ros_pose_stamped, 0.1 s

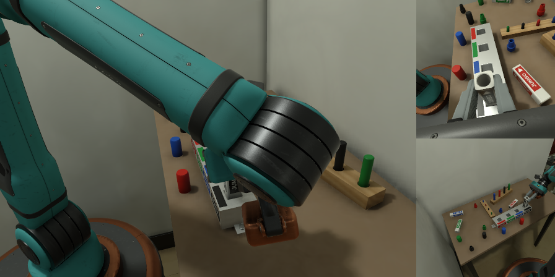R 438 -289 120, 14 81 -57, 99 -17 0, 25. Camera 266 -667 402, 29 82 -49, 92 -38 -9
pose: {position: {x: 0.4384, y: -0.2889, z: 0.1195}, orientation: {x: -0.677, y: -0.573, z: -0.353, w: 0.297}}
gripper: {position: 0.0247}

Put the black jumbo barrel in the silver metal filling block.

pose: {position: {x: 0.4383, y: -0.2893, z: 0.1114}, orientation: {x: -0.678, y: -0.574, z: -0.352, w: 0.296}}
gripper: {position: 0.0007}
